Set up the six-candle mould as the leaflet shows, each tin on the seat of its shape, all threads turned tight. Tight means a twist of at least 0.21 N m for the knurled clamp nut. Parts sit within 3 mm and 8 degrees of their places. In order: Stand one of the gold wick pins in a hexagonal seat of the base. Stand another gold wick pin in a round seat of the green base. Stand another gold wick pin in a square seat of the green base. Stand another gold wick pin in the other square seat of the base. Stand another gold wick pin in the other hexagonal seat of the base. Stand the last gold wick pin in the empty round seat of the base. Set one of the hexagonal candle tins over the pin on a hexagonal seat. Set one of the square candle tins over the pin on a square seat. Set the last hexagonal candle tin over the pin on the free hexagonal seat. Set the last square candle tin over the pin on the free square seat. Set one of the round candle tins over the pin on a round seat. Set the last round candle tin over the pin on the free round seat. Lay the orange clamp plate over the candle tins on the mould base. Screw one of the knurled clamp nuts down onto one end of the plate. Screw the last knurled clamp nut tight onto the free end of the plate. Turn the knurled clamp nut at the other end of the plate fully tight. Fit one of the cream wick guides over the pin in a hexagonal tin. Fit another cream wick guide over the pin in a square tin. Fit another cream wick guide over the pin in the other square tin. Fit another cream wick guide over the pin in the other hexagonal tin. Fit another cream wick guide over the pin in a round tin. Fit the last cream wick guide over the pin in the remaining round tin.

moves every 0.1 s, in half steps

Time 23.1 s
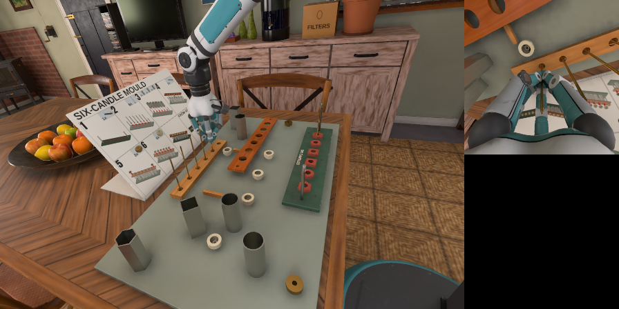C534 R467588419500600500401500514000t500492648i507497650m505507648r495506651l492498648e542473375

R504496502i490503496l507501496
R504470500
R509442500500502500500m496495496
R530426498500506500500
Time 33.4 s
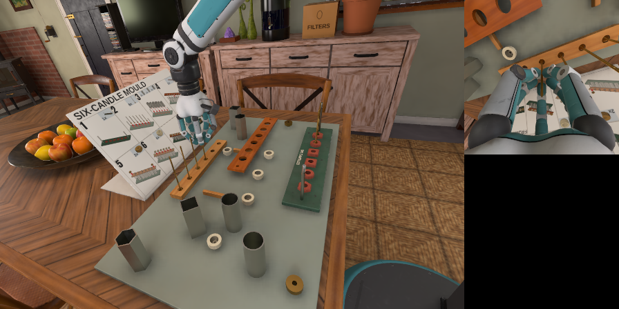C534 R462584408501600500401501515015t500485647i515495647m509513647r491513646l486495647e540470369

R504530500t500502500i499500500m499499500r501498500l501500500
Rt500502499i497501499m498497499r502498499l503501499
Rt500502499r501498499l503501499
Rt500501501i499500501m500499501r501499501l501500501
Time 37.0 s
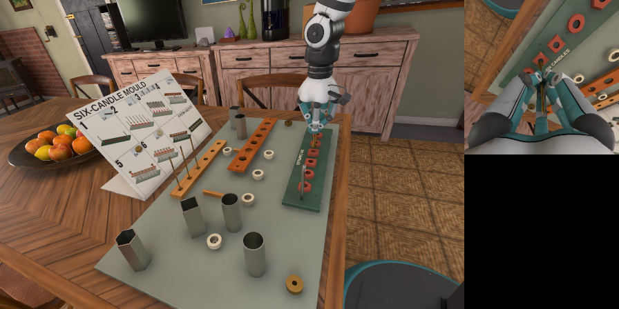C534 R547581402500600500418500558000t500493648i507498647m503506650r494507648l492497650e578428370

hold
hold
Ri494503496m494491495
hold
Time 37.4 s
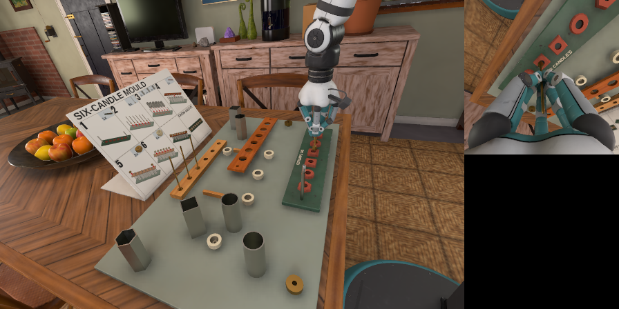C534 R548582402500600500418500558000t500493648i507498647m503506650r494507648l492497650e578429371

hold
hold
hold
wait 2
R501502498
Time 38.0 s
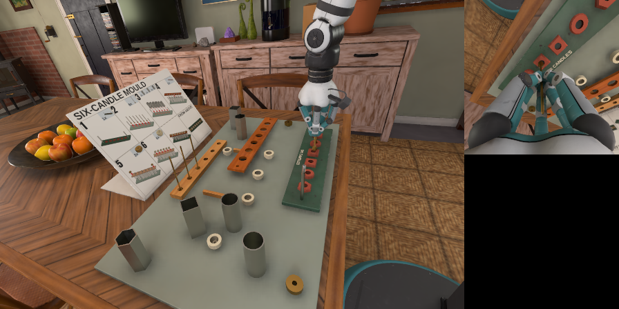C534 R548582402500600500418500558000t500493648i507498647m503506650r494507648l492497650e578429371

hold
hold
hold
R500502500
R497504501
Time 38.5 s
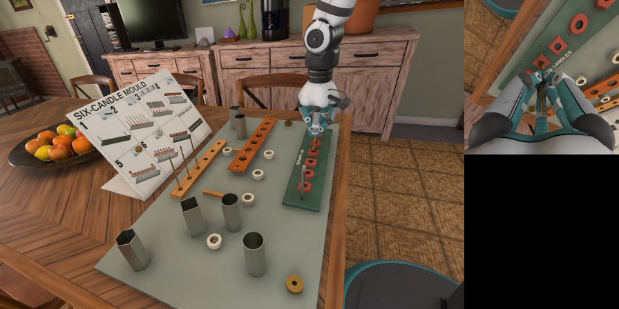C534 R547582402500600500418500558000t500493648i507498647m503506650r494507648l492497650e577429371

R497506501
R500506500
R503508499
R503512499
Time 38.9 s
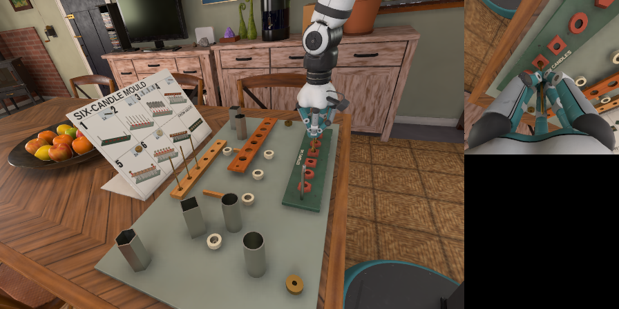C534 R547583402500600500418500558000t500493648i507498647m503506650r494507648l492497650e577430372

R503514499
R503514499
R503510499
R503504499
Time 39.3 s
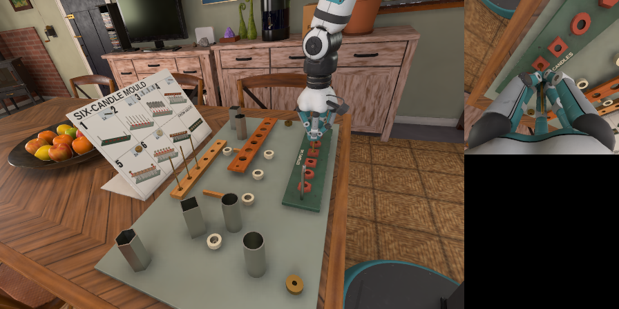C534 R547586402500600500418500558000t500493648i507498647m503506650r494507648l492497650e575431373

hold
hold
Rt500505498i496502498m496493497r503497498l508504496
R503500499t500502499i499501499m499498499r501499499l503501499
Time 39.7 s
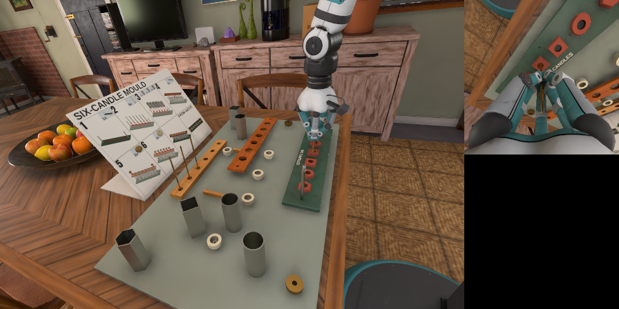C534 R547586402500600500418500558000t500493648i508498647m503507651r494507648l492497650e575431373

Rt500499500i501500500m500501500r500501500l500500499
Rm500500499l499499498
Rt500499500i501499500m500501498r500501500l498499498
Rt500499500m501501498r499501500
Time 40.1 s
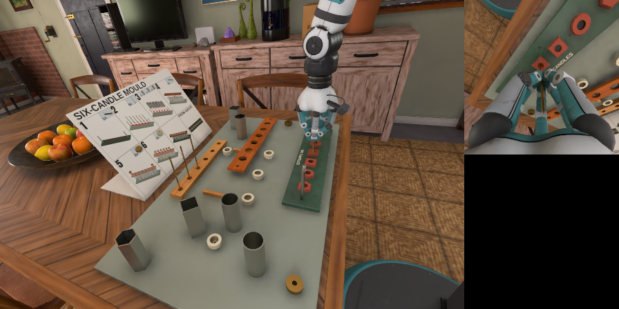C534 R547586402500600500418500558003t500491648i509498647m504508650r494508648l490497649e575431373

Rt500497500i503499500m502503498r498502500l496499499
Rt500493499i506498500m506506497r496504499l494499499
Rt500491499i508497499m507506498r495506499l492499499
Rt500494499m505504499r497505499l494499499
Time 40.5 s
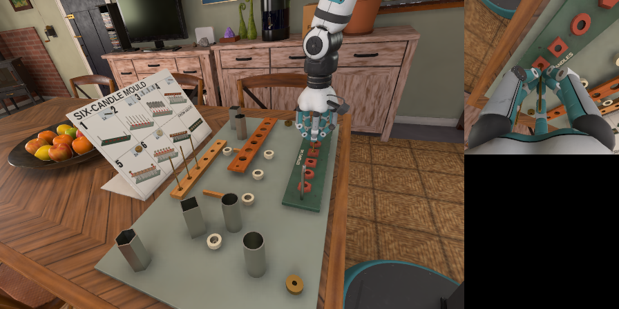C534 R547586402500600500418500558013t500485648i513496647m508512647r491511647l486496647e575431373

Ri503499500r499503500l497499499
R502496501t500500499r500501500
R502470501m499500500r501500500l501499500
R503442499i499500500l501500500
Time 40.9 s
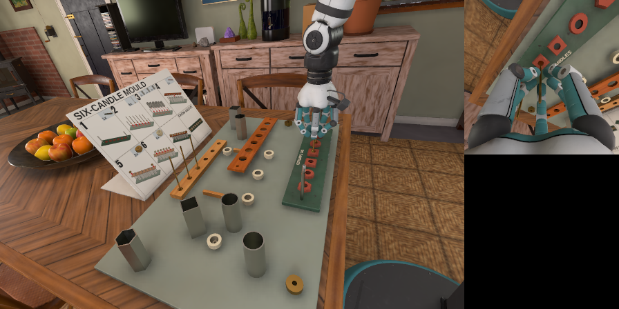C534 R547581402500600500418500558019t500483646i517495647m510514647r490514647l483495647e577429371

R501418498
R496406500
R474412497500496500500
R449428497500492500500
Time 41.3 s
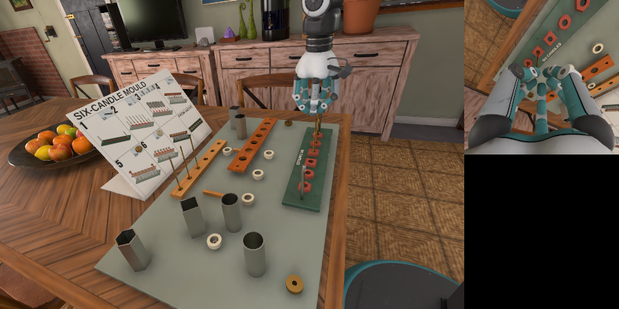C534 R545564401500600500418500557018t500483646i516495647m510514647r490514647l484495647e587420360

R424460497498488499500
R406488496498486499500
R400506495500486500500
R400512495499484502500
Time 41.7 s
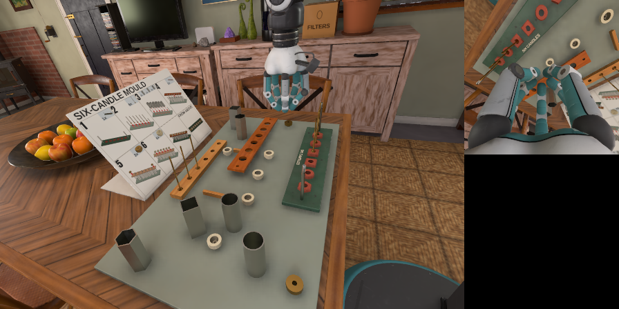C534 R523559400501600500412501547018t500483646i516495647m510514647r490514647l484495647e580422359

R401514493499484502500
R401512493499486502500
R403512494501486503500
R402512496501484503500
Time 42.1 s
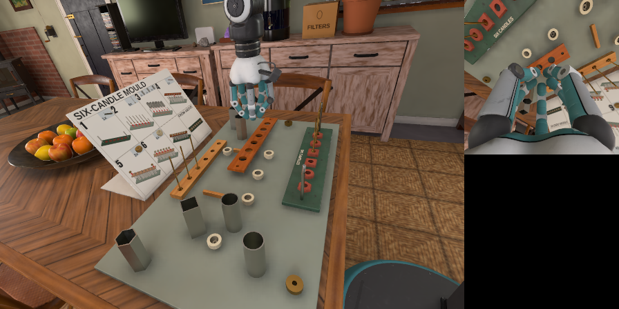C534 R503562399501600500408501538018t500483646i516495647m510514647r490514647l484495647e567430361

R402512496499484502500
R402512496500484500500
R403512494502486501500
R403512494501486503500
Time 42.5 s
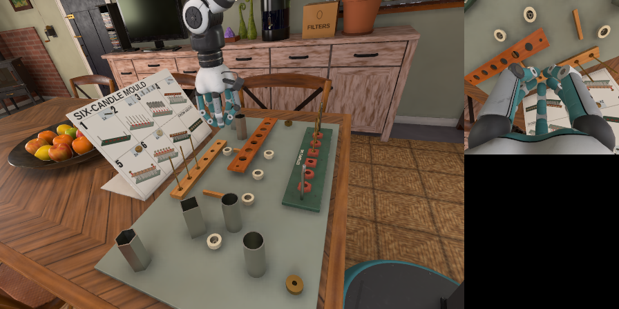C534 R478564398501600500403501526018t500483646i516495647m510514647r490514647l484495647e554442362

R402510496499484502500
R404512495499484502500
R422514496501488503500
R443514496501492503500
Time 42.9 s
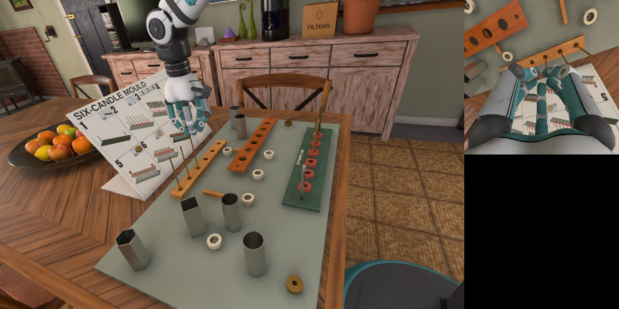C534 R461567397501600500401501517018t500483646i516495647m510514647r490514647l484495647e544457362

R471508498
hold
hold
hold
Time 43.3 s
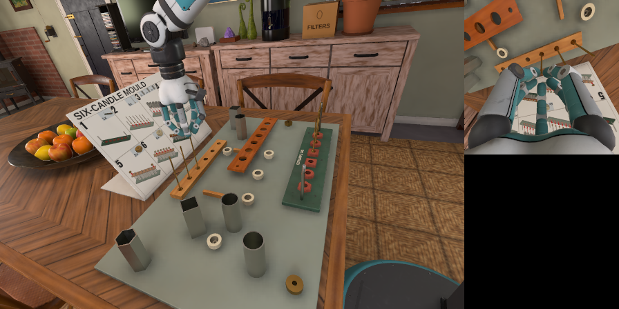C534 R457568396500600500401500515018t500483646i516495647m510514647r490514647l484495647e541460362

R502500501
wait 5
R504498502
hold
hold
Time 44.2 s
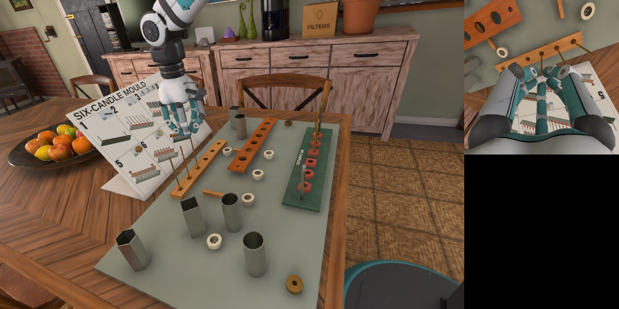C534 R457567396500600500401500515018t500483646i516495647m510514647r490514647l484495647e542460362

hold
R502526501
R502552501
R504570500
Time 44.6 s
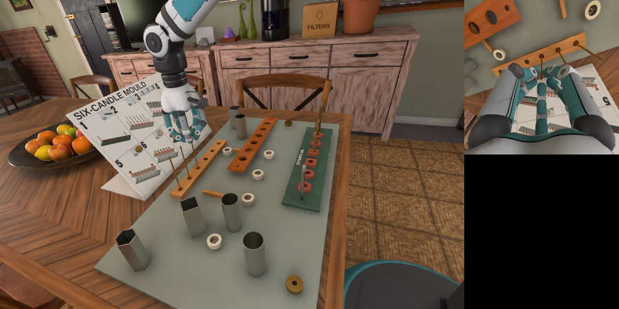C534 R457573397500600500401500515018t500483646i516495647m510514647r490514647l484495647e540463363

R504574500t500501500i498500500m499498500r501498500l502500500
R504568500i498500499m499498499r501499499l501500499
R504552502t500503498i495501497m497495497r503496497l505501497
R504528502t500501500i499500500m499498500r501499500l501500500
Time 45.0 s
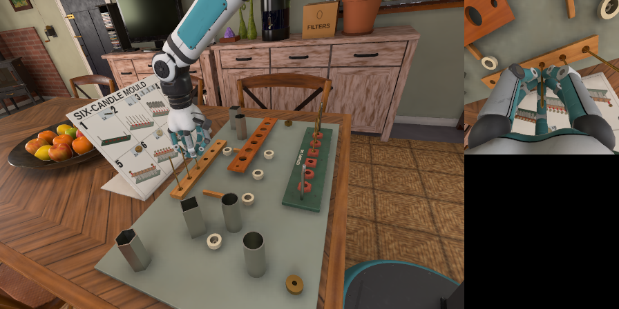C534 R457588397500600500401500515013t500485645i513496645m508511645r492511645l487495645e537471364

R503510499m500499500l499500500
Rt500501500i498501499m499498499r501498499l502501499
Rt500500501i500500501m500500501r500500501l499500501
Rt500503501i497501501m498497501r502497501l502501502
Rt500504501i497501501l502501502
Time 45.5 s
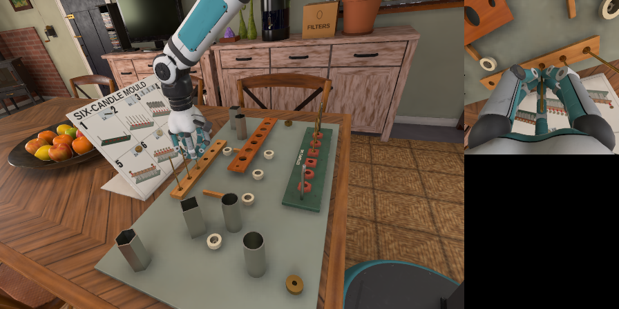C534 R457588396500600500401500515012t500485647i513496647m508510647r492511647l486495646e537472364

Rt500505500i495502500m497496500r503496500l504501500
Rt500506499i494502499m496494500r504495499l506502499
Rt500506499i492503501m495494501r505493501l506502499
Rt500507499i492503501m495494501r505493501l507502501
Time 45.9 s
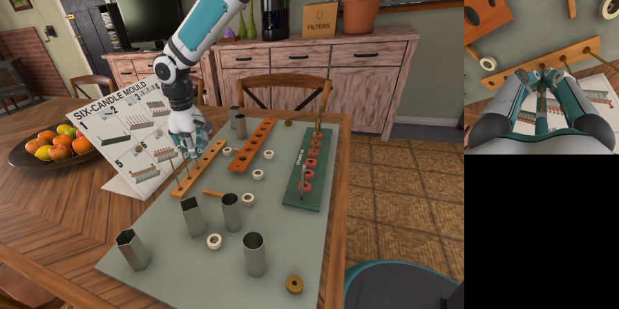C534 R457588397500600500401500515006t500489648i511496649m506508650r493509649l489496648e537472364

Rt500506499m495494499l508503501
Rt500507496i487504495m492489495r508489495l509503495
Rt500508496l510503493
hold
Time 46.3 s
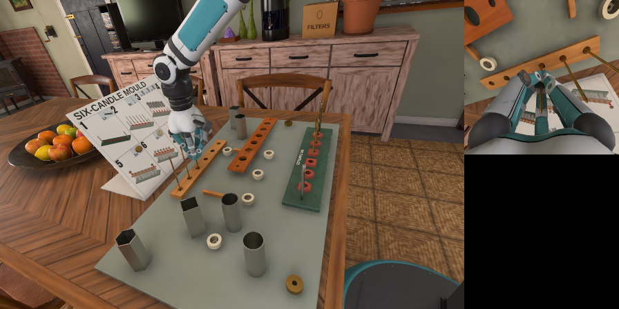C534 R457588396500600500401500515000t500492648i507498651m504506651r495506651l492497649e537472364

R504496502i490504495m494491495r507491495
R504470500l507502495
R512442500
R533426498500504500500l507502496
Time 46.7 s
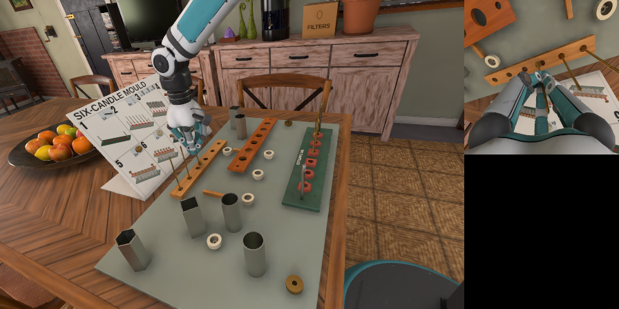C534 R457582396500600500401500515000t500492648i507498651m504506650r495505651l492497648e539467363

R557430495500508500500
R581456494500512500500
R598484492498516499500
R603500491498516499500
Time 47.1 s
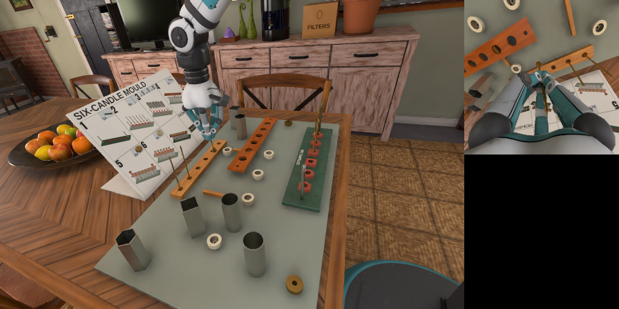C534 R473572395499600500403499524000t500492648i507498651m504505650r495505651l492497648e549449362

R602502492501516498500
R605504492501516498500
R605504492498516499500
R605504492498516499500
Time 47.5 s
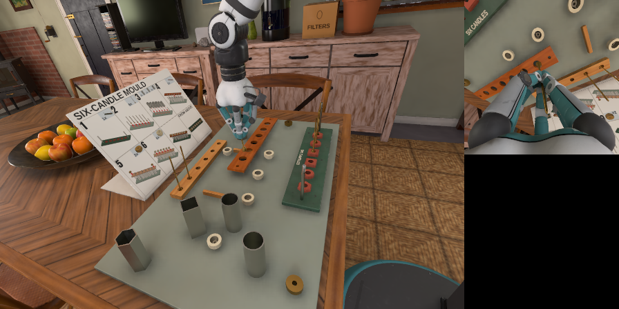C534 R493572393500600500406499534000t500492648i507498651m504505650r495505651l492497648e559437361

R603504491500516500500
R603506491501516498500
R605506492499516497500
R604504493498516499500
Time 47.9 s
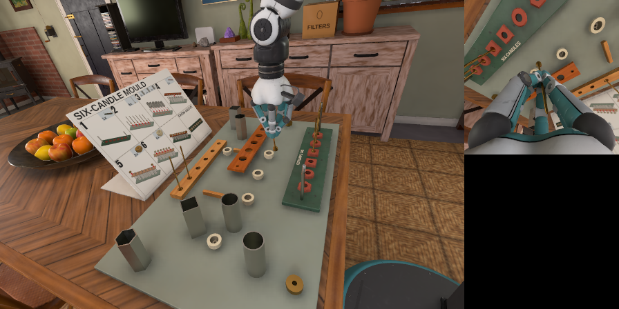C534 R518573391500600500411500546000t500492648i507498651m504505650r495505651l492497648e569429360

R602506492500516500500
R596514491500516500500
R586524493501514498500t500507496i489504495l506502497
R559538496501508498500
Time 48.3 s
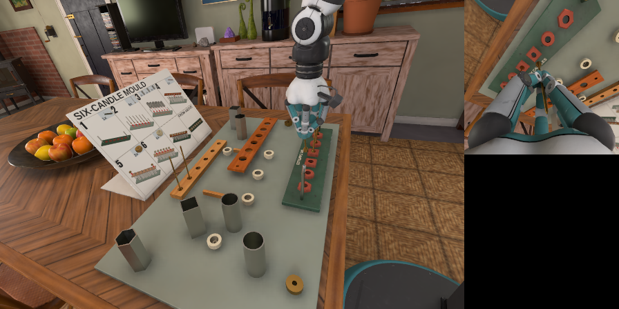C534 R539576390500600500418500557000t500492648i507498651m504505650r495505651l492497648e577424361

R529546498500504500500
R511532497
R504512500
hold
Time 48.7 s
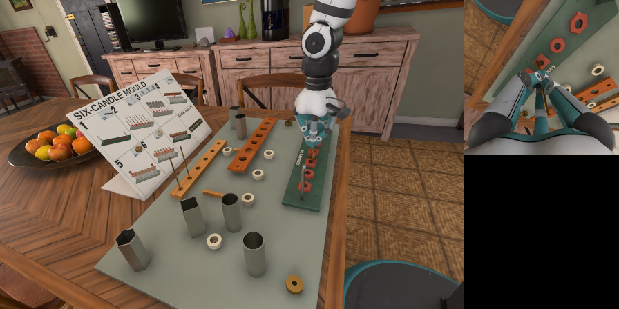C534 R542582389500600500419500558000t500492648i506497650m503506651r494505651l491497649e574427364

hold
hold
hold
Rt499506497i491506495
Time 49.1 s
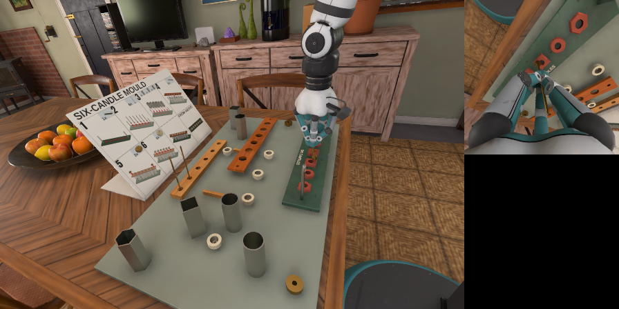C534 R542582389500600500419500558000t500492648i506497650m503506650r494505651l491497649e574427364

hold
hold
hold
hold
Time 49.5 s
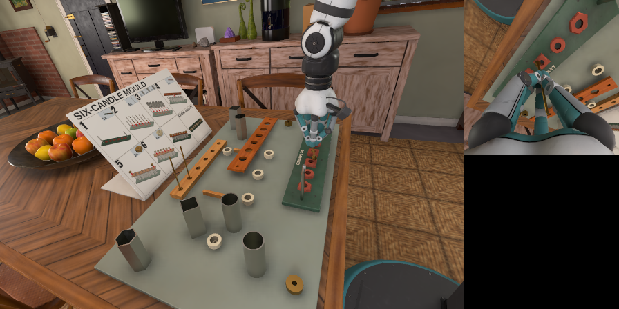C534 R542582389500600500418500558000t500492648i506497650m503506651r494505651l491497649e574427364

R501502498t499506497r510492494
Ri491504495
hold
Rr510493495
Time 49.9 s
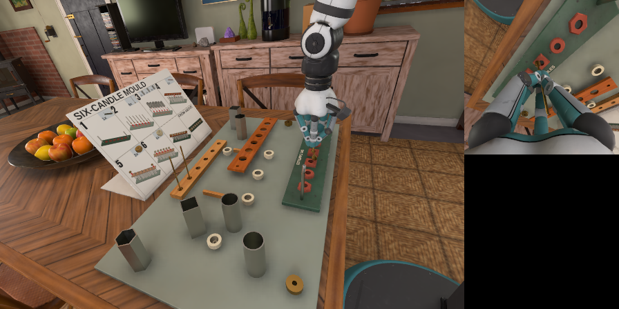C534 R542582389500600500418500558000t500492648i505496650m503506650r495505650l491497649e574427364

Rr508493495
R502502501r509493495
R495502502
R490502501i490504495
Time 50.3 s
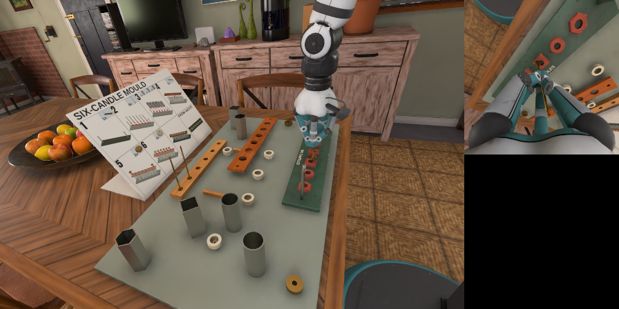C534 R541582389500600500419500558000t500492648i505496650m504506651r494505651l491497649e574427364

R491502500r510493495
R496504500i490505495
hold
Rr509492495
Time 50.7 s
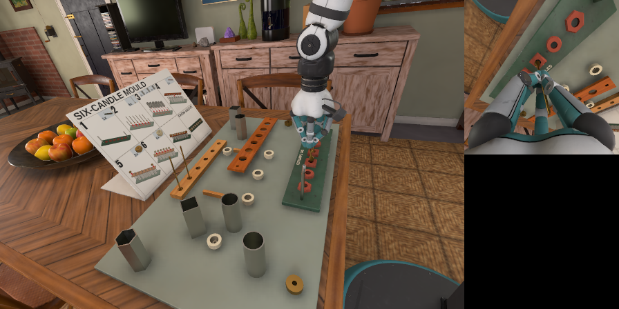C534 R540583389500600500418500558000t500492648i506496650m504506651r495506651l491497649e573428364

R502504501
R502506501
R502510501i490505495
R504512500r508491495
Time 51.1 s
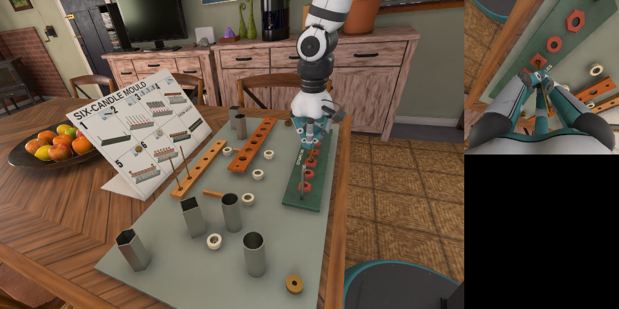C534 R540583390500600500418500558000t500492648i506497650m504506651r495506651l491497648e572429365

R507514499
R512514500
R513514498
Rr507490495
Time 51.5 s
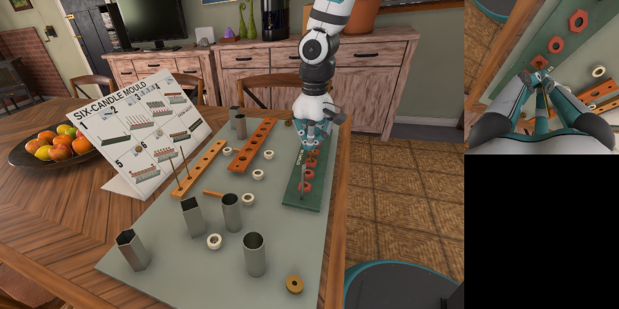C534 R541585390499600501419499558000t500493647i506497650m504506651r495506651l492498648e572429366

hold
hold
R505502498
R505496498
